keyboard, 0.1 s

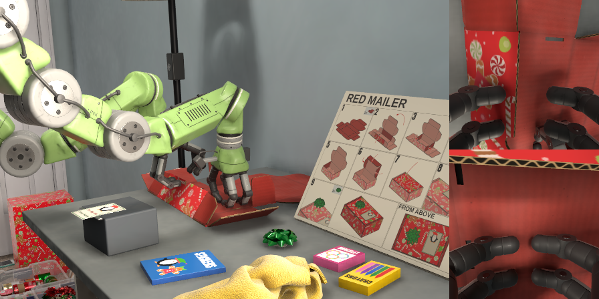R -9 407 1418, -5 99 16, -48 -17 86, 10, tips 18 -11 129, 18 15 131, -18 14 131, -18 -14 130. L -113 359 1478, 33 93 18, 81 -38 44, 36, tips 19 27 130, 18 -24 129, -18 -26 129, -18 28 131. Base. Camera 1169, -1 19 98, 100 5 0

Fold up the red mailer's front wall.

R> z14 thumb 0 -1 0 L> d3 f4 w2 j1 index 0 -1 0
